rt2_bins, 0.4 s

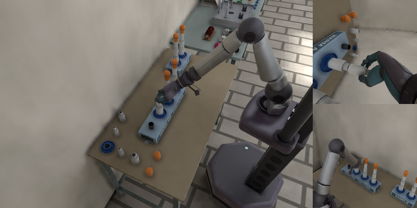R 563 280 968, 77 18 -61, -22 98 1, 27, tips 16 24 124, 25 66 126, 6 67 125, -10 43 56, -22 42 51. Base. Camera 15 886 1884, 44 -47 -77, -77 -64 -6

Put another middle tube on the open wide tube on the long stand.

0 127 128 121 128 128 129 221 128 128 128 128 128 128 128 128 128 128 128 128 128 128 128 128 128 128
